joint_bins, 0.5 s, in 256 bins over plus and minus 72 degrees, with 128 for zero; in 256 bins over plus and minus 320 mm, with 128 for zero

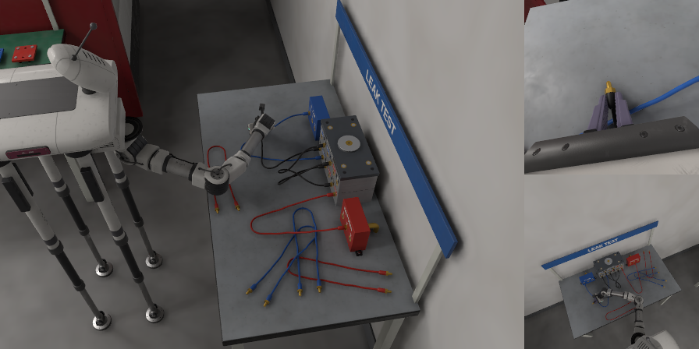R joints 35 81 -89 91 -70 62 -49, 771 242 27, -7 63 -77, 99 12 2, 14. Torso joints 634. Base. Camera 556 -1363 1621, 9 64 -76, 99 -16 -2

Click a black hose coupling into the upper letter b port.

147 145 139 145 131 125 161 0 128 128 128 128
